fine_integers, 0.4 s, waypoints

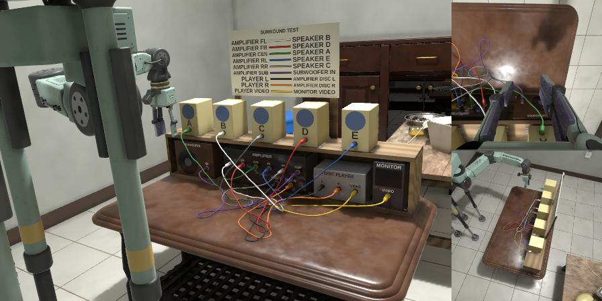R 736 234 251, 6 0 -100, 11 99 1, 50. Base. Camera -380 -588 562, 85 45 -28, 45 -89 -8
73623,23426,25054,1747,30788,119,4993,0,0,0

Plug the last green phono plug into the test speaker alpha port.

71489,22618,25137,1768,30830,-66,5962,-8,-13,0
